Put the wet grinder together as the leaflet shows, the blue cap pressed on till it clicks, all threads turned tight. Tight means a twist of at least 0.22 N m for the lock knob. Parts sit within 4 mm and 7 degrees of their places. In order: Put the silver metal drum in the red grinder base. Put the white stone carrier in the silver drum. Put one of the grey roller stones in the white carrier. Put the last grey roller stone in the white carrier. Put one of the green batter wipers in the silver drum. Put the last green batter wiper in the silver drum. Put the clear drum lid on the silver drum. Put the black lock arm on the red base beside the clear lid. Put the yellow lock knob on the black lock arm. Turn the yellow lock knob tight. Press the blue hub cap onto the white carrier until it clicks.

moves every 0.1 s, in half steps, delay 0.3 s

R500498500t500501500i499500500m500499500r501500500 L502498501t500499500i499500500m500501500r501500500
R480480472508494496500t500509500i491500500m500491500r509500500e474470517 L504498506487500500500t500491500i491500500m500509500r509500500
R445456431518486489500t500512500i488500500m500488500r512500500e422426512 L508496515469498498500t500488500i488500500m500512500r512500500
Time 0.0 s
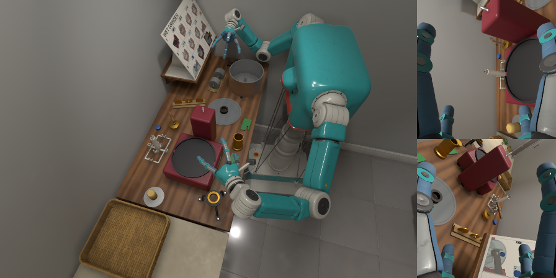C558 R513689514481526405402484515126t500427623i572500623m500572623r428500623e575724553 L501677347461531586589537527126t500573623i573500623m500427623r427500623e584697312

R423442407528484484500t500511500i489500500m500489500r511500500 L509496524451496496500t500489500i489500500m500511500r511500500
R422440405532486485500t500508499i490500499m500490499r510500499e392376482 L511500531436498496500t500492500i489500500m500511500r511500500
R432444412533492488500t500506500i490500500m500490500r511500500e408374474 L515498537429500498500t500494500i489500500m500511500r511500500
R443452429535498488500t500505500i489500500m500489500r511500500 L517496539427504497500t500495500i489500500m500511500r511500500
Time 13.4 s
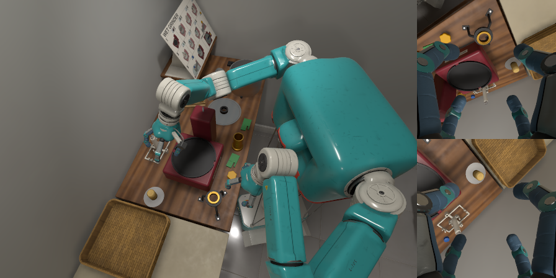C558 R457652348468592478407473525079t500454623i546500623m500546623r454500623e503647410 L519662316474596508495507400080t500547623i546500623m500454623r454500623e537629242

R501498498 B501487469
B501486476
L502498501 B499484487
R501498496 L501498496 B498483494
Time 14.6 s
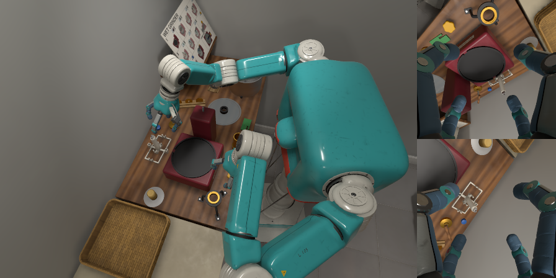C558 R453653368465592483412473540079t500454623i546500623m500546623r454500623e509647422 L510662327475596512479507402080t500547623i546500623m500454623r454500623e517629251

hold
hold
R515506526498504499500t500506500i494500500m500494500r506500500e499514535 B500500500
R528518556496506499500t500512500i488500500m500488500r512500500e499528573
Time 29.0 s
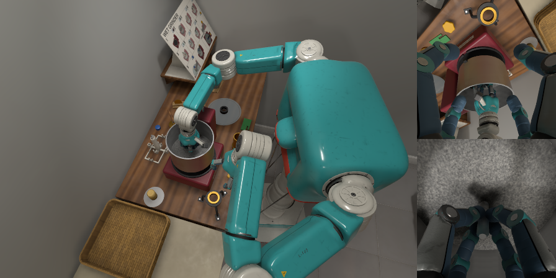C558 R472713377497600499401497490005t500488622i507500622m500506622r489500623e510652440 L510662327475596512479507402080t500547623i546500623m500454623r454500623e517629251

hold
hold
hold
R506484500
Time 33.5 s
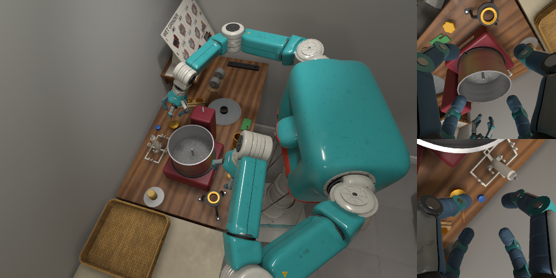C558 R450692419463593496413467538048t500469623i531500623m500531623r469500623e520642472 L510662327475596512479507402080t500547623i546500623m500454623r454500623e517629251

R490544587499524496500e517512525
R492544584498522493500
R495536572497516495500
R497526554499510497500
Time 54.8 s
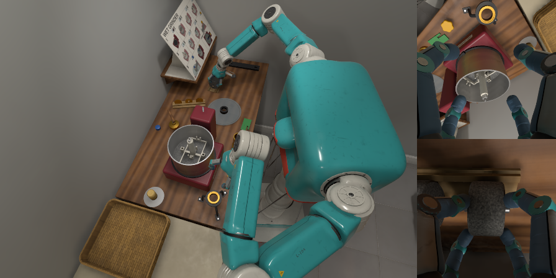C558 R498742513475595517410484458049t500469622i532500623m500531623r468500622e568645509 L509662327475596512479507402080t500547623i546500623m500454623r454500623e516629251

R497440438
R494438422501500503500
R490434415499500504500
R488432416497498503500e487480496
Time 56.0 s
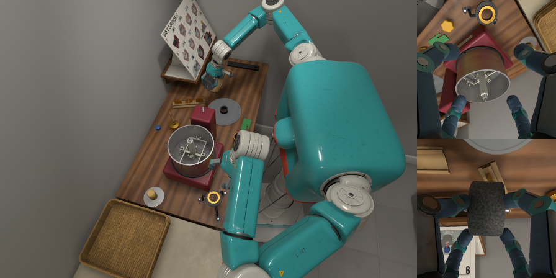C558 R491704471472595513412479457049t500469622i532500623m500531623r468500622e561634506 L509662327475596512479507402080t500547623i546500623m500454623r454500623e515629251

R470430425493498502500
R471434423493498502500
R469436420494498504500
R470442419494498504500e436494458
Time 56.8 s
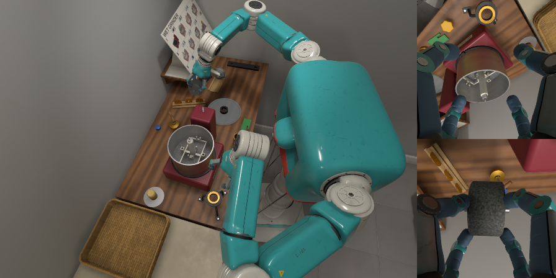C558 R476676435468595501415472456049t500469622i532500623m500531623r468500622e536633492 L509661327475596512479507402080t500547623i546500623m500454623r454500623e516629251

R495506399495498496500e444510433
R501520399497498489500e445516425
R505524409502500480500e447512417 Le500500500
R508528416507500473500e450512408
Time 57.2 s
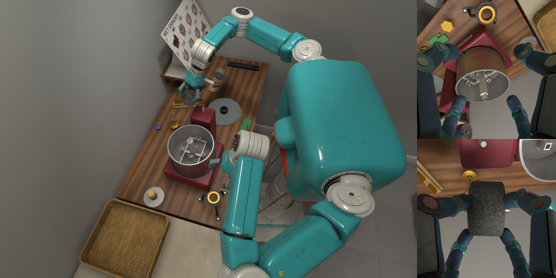C558 R472675413469595496415471456049t500469622i532500623m500531623r468500622e522634478 L509662327475596512479507402080t500547623i546500623m500454623r454500623e516629251

R510528430512500468500e458508410
R511526440512500468500
R509528459510500476500
R509536473508500484500
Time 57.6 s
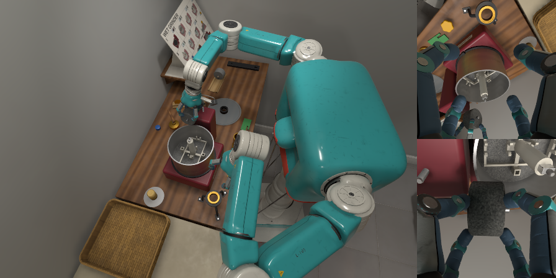C558 R473681396486599499412487455049t500469622i532500623m500531623r468500622e511637459 L509662327475596512479507402080t500547623i546500623m500454623r454500623e515629251

R506546487505500491500
R503554497
R502556501
R502548501
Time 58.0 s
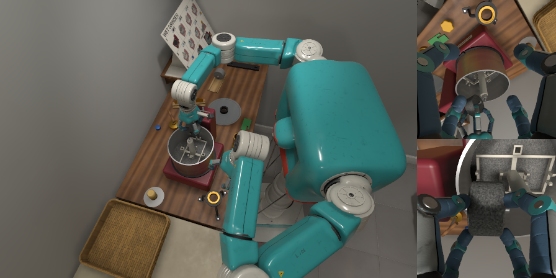C558 R475691388503600507411506455049t500469622i532500623m500531623r468500622e508641448 L509662327475596512479507402080t500547623i546500623m500454623r454500623e515629251

R504528501
hold
R503494499
hold
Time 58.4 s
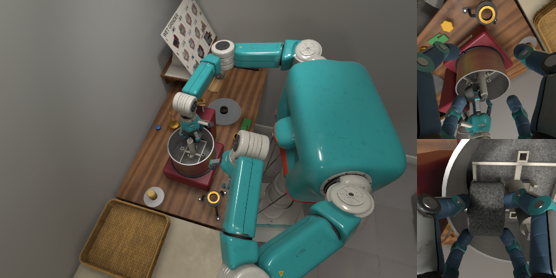C558 R475701388503600507411506455049t500469622i532500623m500531623r468500622e509647448 L509662327475596512479507402080t500547623i546500623m500454623r454500623e516629251

R503496499
R504506501
R506520502500498500500
R504524499502498501500
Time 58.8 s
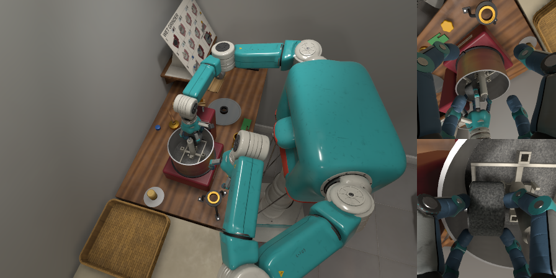C558 R475702388503600507411506455049t500469622i532500623m500531623r468500622e509647448 L509662327475596512479507402080t500547623i546500623m500454623r454500623e516629251

R503524497504498499500
R503524497507500498500i454500466m500456468r545501470
R503526499507500498500
R500524500
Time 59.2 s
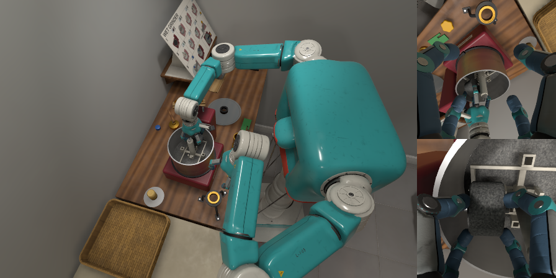C558 R476708388503600509412507454049t500469622i532500623m500531623r468500622e509650447 L509662327475596512479507402080t500547623i546500623m500454623r454500623e516629251

R502520501
R503510499
hold
hold
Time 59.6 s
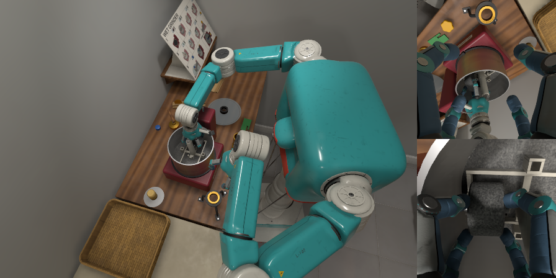C558 R476713388504599512412509454049t500469622i532500623m500531622r468500622e509653444 L509662327475596512479507402080t500547623i546500623m500454623r454500623e516629251

hold
R502498501t500517493i472500487m500473488r527500489
R502498501501502498500t500499500i499500500m500499500r501500500
Rt500499500i501500500m500501500r499500500
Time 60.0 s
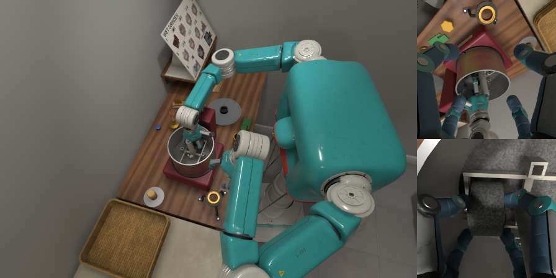C558 R476714388504599512412509454049t500469622i532500623m500531622r468500622e509654444 L509662327475596512479507402080t500547623i546500623m500454623r454500623e516629251

Rt500498500i503500500m500503500r498500500
R502498501500502500500t500498500r499500500
R502494501
R501472498e496480499
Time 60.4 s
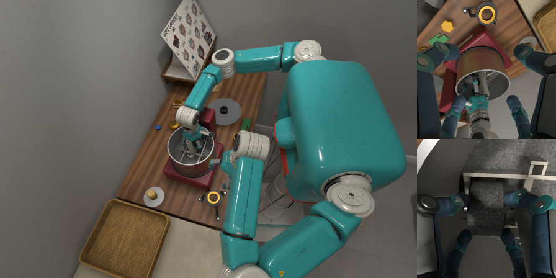C558 R476714388504599512411509454053t500466622i534500623m500533623r465500623e509654444 L509662327475596512479507402080t500547623i546500623m500454623r454500623e516629251

R499446496501500498500t500499499
R499426496i501500500m500501500
R503422499497500501500t500499500m500502500
R509412511487506521500t500499501r499500500
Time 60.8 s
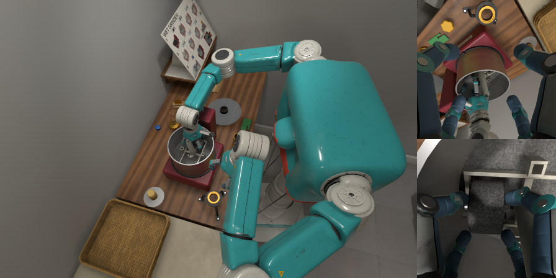C558 R475709387504599512411509455056t500465622i535500623m500534623r464500623e509650444 L509662327475596512479507402080t500547623i546500623m500454623r454500623e516629251

R517408531475514538500t500499501i501500500m500502500
R529410558469524544500t500499501
R538422582470532539500
R538442597480542523500
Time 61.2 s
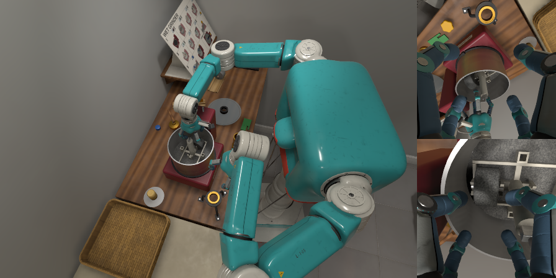C558 R476691390489599503409491459059t500464623i536500623m500536623r463500623e510642455 L509662327476596512479507402080t500547623i546500623m500454623r454500623e516629251

R535460606487550506500e568476600
R530484615490556499500
R525506616490560497500
R521526614489566496500
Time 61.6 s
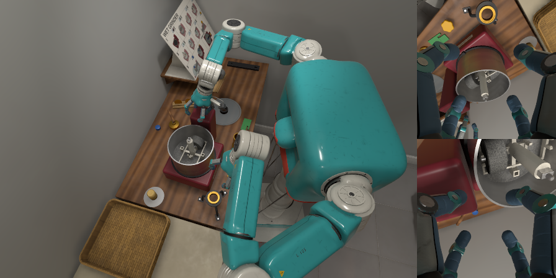C558 R483678410469595494405469492060t500463623i537500623m500537623r463500623e524637481 L509662327475596512479507402080t500547623i546500623m500454623r454500623e516629251

R519536609488570498500
R516542604487572500500
R518546600485574501500
R518546594485572501500
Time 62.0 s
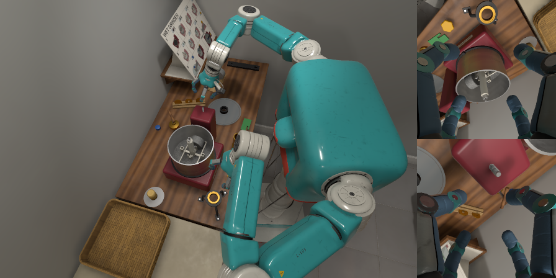C558 R488681432470595500410471534060t500463623i537500623m500537623r463500623e541637497 L509662327475596512479507402080t500547623i546500623m500454623r454500623e516629251

R518548592487572502500
R518548592486574504500e560486522
R519546590485574506500
R519544590487572506500
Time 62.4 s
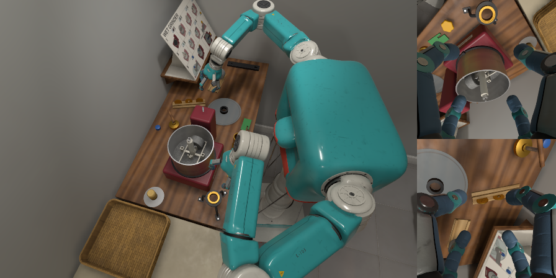C558 R491692454471595506443477579060t500463623i537500623m500537623r463500623e557637505 L509662327475596512479507402080t500547623i546500623m500454623r454500623e516629251

R521546591487572506500
R524548594487574508500
R524544594486572510500
R526544599488572511500
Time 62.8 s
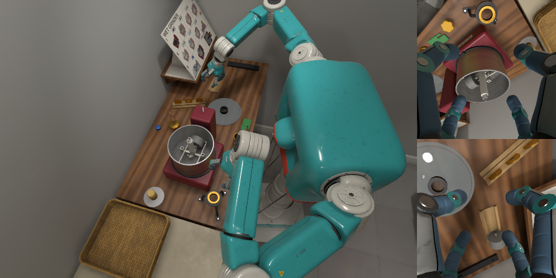C558 R495703474472595513494485599060t500463623i537500623m500537623r463500623e568634508 L509662327475596512479507402080t500547623i546500623m500454623r454500623e516629251

R528544602489572509500
R529546604488570511500
R530544607488564511500
R531540605486556510500
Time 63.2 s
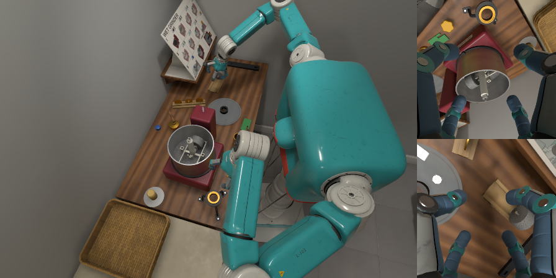C558 R501715499475595519554497584060t500463623i537500623m500537623r463500623e576632510 L509662327475596512479507402080t500547623i546500623m500454623r454500623e516629251

R531534599486548510500
R526524582486534510500
R518514561489522509500
R510506533494512506500
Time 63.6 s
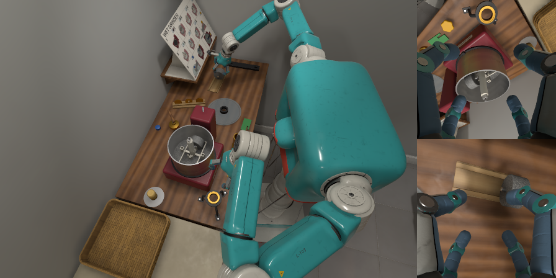C558 R507723519477595521582508556060t500463623i537500623m500537623r463500623e580632510 L509662327475596512479507402080t500547623i546500623m500454623r454500623e516629251

hold
R502498501
hold
R500502500t500497500i503500500m500503500r497500500
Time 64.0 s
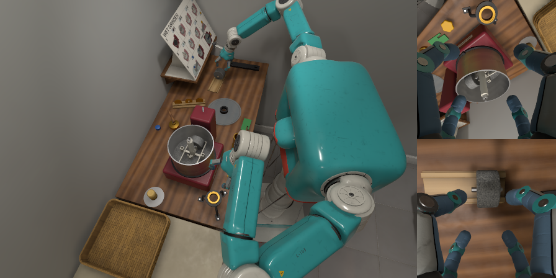C558 R510726530474595518589516542060t500463623i537500623m500537623r463500623e581632510 L509662327475596512479507402080t500547623i546500623m500454623r454500623e516629251

R494526504
R487550508
R486556510
R486550510500502500500e475544498
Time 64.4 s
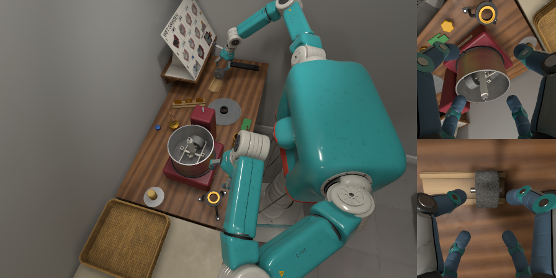C558 R509730531474595518589516543065t500461623i539500623m500539623r461500623e580634510 L509662327475596512479507402080t500547623i546500623m500454623r454500623e516629251

R489542509
R492532506500500500500
R497518503
R499506502
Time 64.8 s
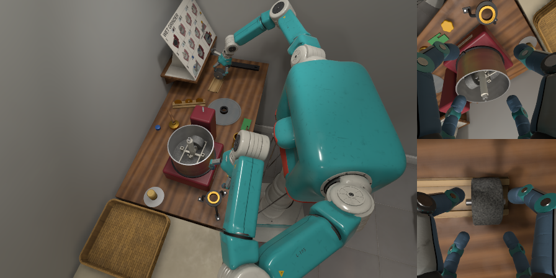C558 R506740532474595518589516542066t500460623i539500623m500539623r460500623e575644510 L509662327475596512479507402080t500547623i546500623m500454623r454500623e516629251

hold
hold
Rt500504500i496500500m500496500r504500500 L506524519499506502500t500497500i497500500m500503500r503500500
Rt500512500i488500500m500488500r511500500 L512554540499514502500t500494499i491500499m500509499r509500499
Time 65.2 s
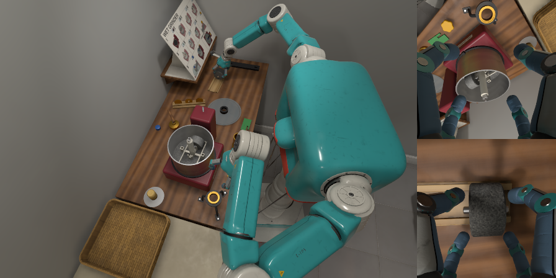C558 R506743533475595518589516542066t500460623i539500623m500539623r460500623e574647510 L509662327475596512479507402080t500547623i546500623m500454623r454500623e516629251

Rt500512500r511500500 L517578556499524504500t500498500i498500500m500502500r502500500
Rt500510500i492500500m500499500r511500500 L519592565499532504500t500492499i489500499m500511499r511500499
Rt500512495i480500493m500481493r518500494 L522596568499538504500t500501500i503500500m500497500r497500500
Rt500526487i462500479m500462480r536500481 L524596567496542505500i503500500m500497500r497500500
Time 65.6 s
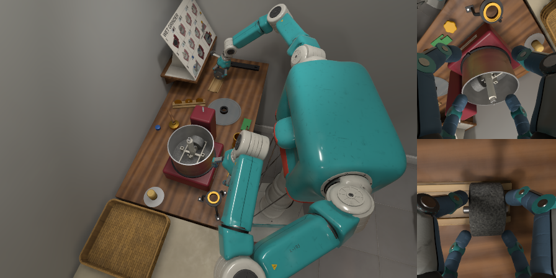C558 R506743533475595518589516542054t500467624i534500624m500534623r466500623e574647510 L511672335475596514469506405070t500543623i541500623m500459623r459500623e511636258

R502500501500502500500t500534478i451500464m500451465r546500467 L524598567496544507500
R503498499t500533480i453500466m500453467 L522596566496544507500
L522596566496544507500
R502494501i453500468m500454468 L520596568496544507500
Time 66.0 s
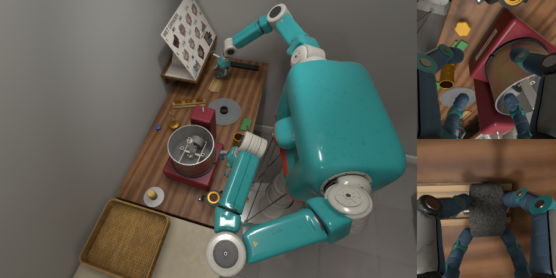C558 R506743533474595518590516542049t500471622i533500623m500532622r469500623e574647510 L516697352477595519438501421073t500543623i543500623m500457623r457500623e507650271

R502476501 L518596567496542505500
R501456496500498500500 L516596568495540503500
R497448478509492499500 L514592568489536501500
R495458456518486495500 L509582562488528498500
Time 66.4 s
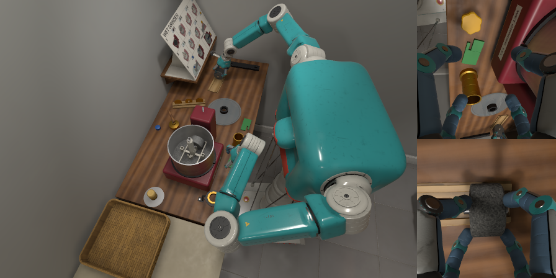C558 R506741533475595518590516542048t500471622i533500623m500532622r469500623e575646510 L520719367480595522416495446073t500543623i543500623m500457623r457500623e507662285

R493468449519484494500e504490501 L504556546490518497500
R492478453515484494500e512520502 L503528524495508496500e505508523
R493482456514486496500e518540502 L502514513497504497500e506506521
R495480456514486496500e513542500 L502514513496504499500
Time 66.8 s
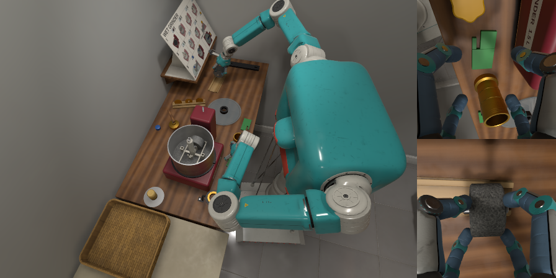C558 R505734526476594525586508550048t500471622i533500623m500532622r469500623e576640510 L521734378485597518408493462073t500543623i543500623m500457623r457500623e509669300

R495480456514486496500e509534499 L504516514496504499500
R490472436513476492500e494518498 L501510509
R484460408514464490500t500531482i453501468m501454468r545501468 L501502503498500499500
R479448392513454487500i453501468m501454468r545501468
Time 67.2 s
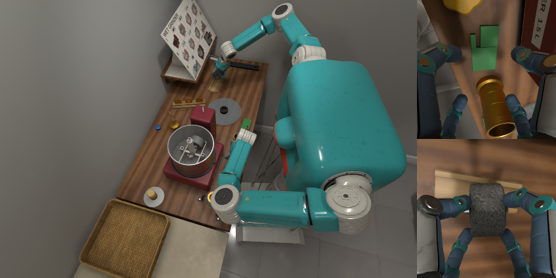C558 R503731516476592532580500560048t500471622i533500623m500532622r469500623e580648510 L521738381487598516406493465073t500543623i543500623m500457623r457500623e510670304

R479444390509448486500i453501468m501454468r545501468
R478442394507446485500i453501468m501454468r545501468
R479440396507446485500i453501468m501454468r545501468
R477434398507444485500i453502468m501454468r545502468
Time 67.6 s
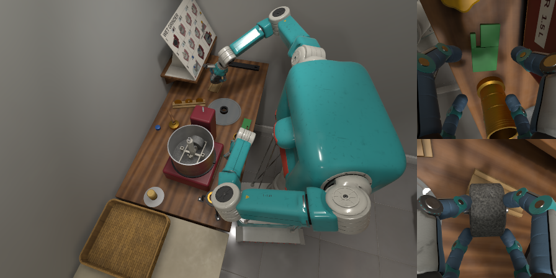C558 R499721495474591532556487582048t500471622i533500623m500532622r469500623e574650509 L522739382488598515406493465073t500543623i543500623m500457623r457500623e511671305

R475430401509442486500i453502468m501454468r545502468e440500483
R475428403509440486500i453502468m501454468r545502468e433496478
R474426405510440489500i453502468m501454468r545502468e429494473
R473424409510440489500i453502468m501454468r545502468
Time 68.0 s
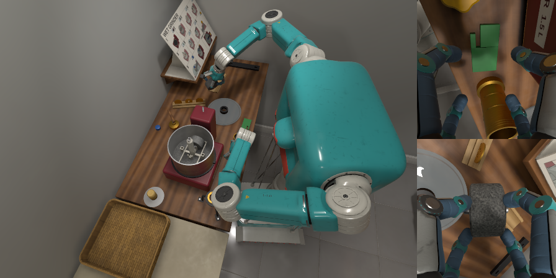C558 R493706470472593525509476597048t500471622i533500623m500532622r469500623e563651506 L521739382487598515406493465073t500543623i543500623m500457623r457500623e511670305

R472418411512438489500i453502467m501454468r545502467
R472418413512438489500i453502467m502454468r545502467
R471418415511440491500i453502467m502454468r545502467e425468452
R472416413511440491500i453502467m502454468r545502467e430454452
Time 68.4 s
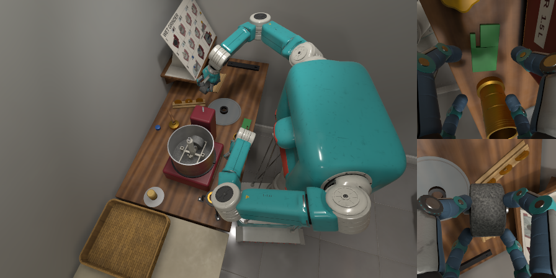C558 R486690450470593519463470588048t500471622i533500623m500532622r469500623e546649499 L521739382487598515406493465073t500543623i543500623m500457623r457500623e511671305

R474416413513440494500i453502467m502454468r545502467e433438447
R472418411512440496500i453502467m502454468r545502467e441434443
R474422407512442496500i453502467m502454468r545502467e442440433
R476432400510444495500i453502467m502454467r545502467e448440428 L502498501
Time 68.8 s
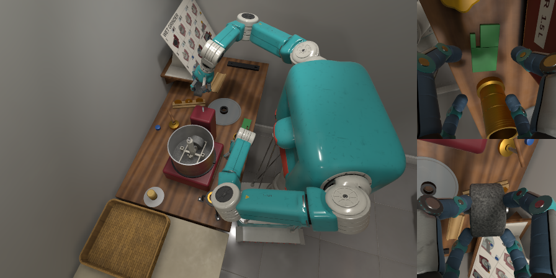C558 R479673431469594514427467559048t500471622i533500623m500532622r469500623e531640488 L521739381488598515406493465073t500543623i543500623m500457623r457500623e511671305

R477446396509446497500i453502467m502454467r545502467e453450424
R477454391509448499500i453502467m502454467r545502467e455464418
R482472387509448499500i453502467m502454467r545502467e457482412
R486492384507452498500i453503467m502453467r545503467e462494410
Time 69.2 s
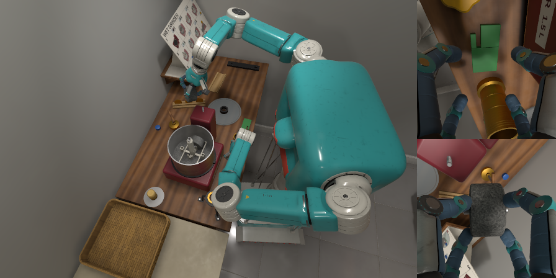C558 R473661409468594507408467521048t500471622i533500623m500532622r469500623e519627473 L521739382488598515406493465073t500543623i543500623m500457623r457500623e511671305

R489510385506454500500i453503467m502453467r545503467e468504412
R492530390503458497500i453503467m502453467r544503467e474514413
R494548397503460490500i453503467m502453467r544503467
R494570416502464480500i453503467m502453467r544503467
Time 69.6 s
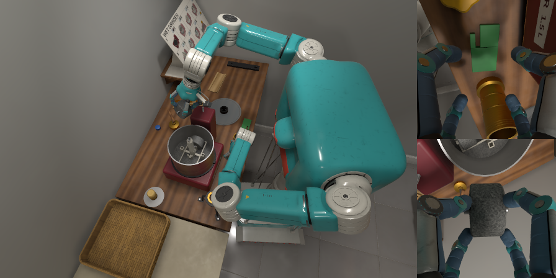C558 R469661384468595500406469485048t500471622i533500623m500532622r469500623e510625453 L521739382488598515406493465073t500543623i543500623m500457623r457500623e511671305

R496586436500466468500i453503467m502453467r544503467
R499590460499474466500t500530483i453503467m502453467r544503467
R500578481499482472500i453503467m502453467r544503467
R502570494499490483500i453503467m502453467r544503467
